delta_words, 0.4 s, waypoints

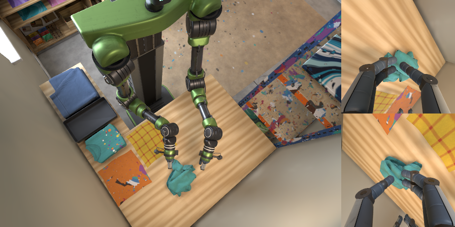R 86 1234 81, 8 91 -42, 5 41 91, 15, tips 0 -17 146, 12 15 147, -12 15 146. L 274 1238 70, -4 91 -42, -27 -41 -87, 6, tips 0 12 146, 12 -11 146, -12 -11 147. Base. Camera 1399, 7 95 30, 100 -7 0

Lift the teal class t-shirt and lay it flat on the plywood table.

R left 9 down 10 near 7 tipaway 5 cw 20 tipright 17 open 21t500491500i500511500m500511500 L left 1 up 1 away 1 open 1t500500500i500500500m500499500
